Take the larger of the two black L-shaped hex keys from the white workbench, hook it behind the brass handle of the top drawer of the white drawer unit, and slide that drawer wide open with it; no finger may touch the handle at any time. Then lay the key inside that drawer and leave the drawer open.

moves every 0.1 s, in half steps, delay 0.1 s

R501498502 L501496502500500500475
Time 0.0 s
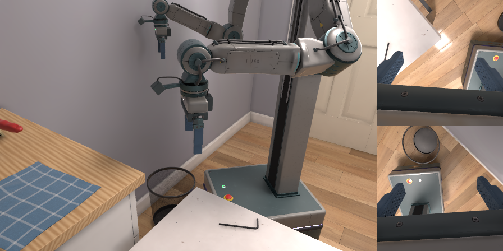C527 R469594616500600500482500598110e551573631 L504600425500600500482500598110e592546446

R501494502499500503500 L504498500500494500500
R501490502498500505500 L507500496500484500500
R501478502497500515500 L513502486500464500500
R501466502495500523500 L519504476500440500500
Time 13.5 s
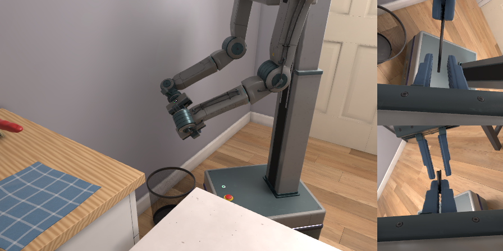C527 R502653557545544422418555484003e555585620 L509661547523563574584449518022e578586519

R503498501436440608500 L503500501512492505500
R504498503441444601500 L503500501508494502500
R504498503450454584500 L503500501505496502500
R504498503465466560500 L501498502503498501478
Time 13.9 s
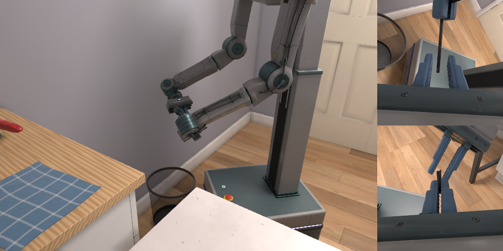C527 R502653557544544422415492448003e555585620 L510661548518558579584449518022e579586517

R503498501479480537500
hold
hold
hold
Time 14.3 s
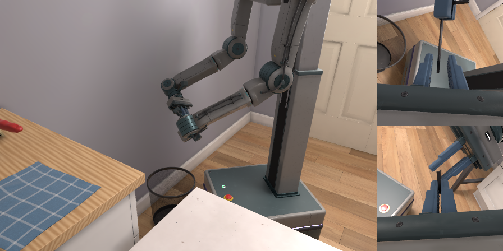C527 R503653557544544422430463440003e555585620 L510661548517557580584449518022e579586517

hold
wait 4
R500498500500500500527
hold
hold
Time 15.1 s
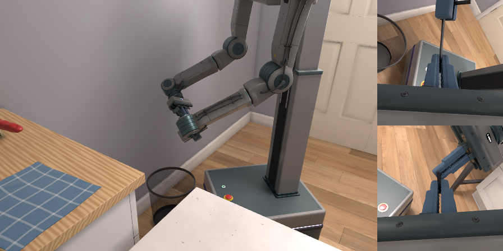C527 R503653557544544422430462439003e556585620 L510661548517557580584448519003e579586517

hold
hold
hold
R498496505
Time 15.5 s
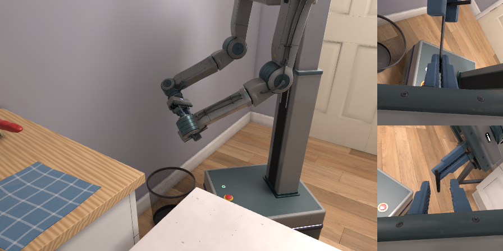C527 R503653557544544422430462439030e555585620 L510661548517557580584449518003e579586517

R494490515 L502498499
R484480534 L502500492
R475470555 L503504485499498498500
R476466577502500504500 L495506471495492496500
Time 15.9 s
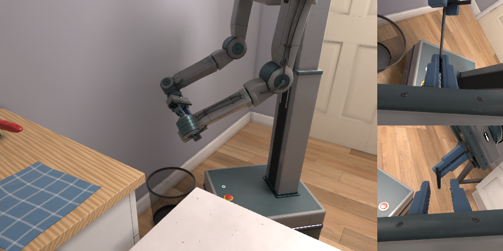C527 R501651560544544422430462439030e555585621 L510661547517557580584449518003e579586517

R492466593504500507500 L483506452490482490500
R515472606508500511500 L461500433481468483500
R540476610510500515500 L436494416476454477500
R552482599510500515500 L416486405471442472500
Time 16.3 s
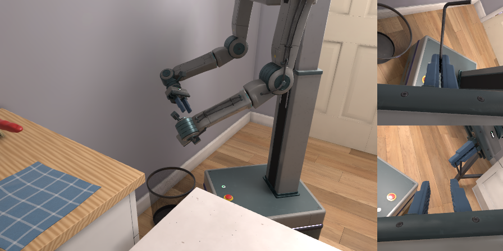C527 R500647574542548423432461438030e558586630 L506662540513561578578445530003e578586513

R549486578508498514500 L403482398470434471500
R537488551 L394478394472428470500
R520492528503498505500 L392478390473426471500
L389476389478424476500
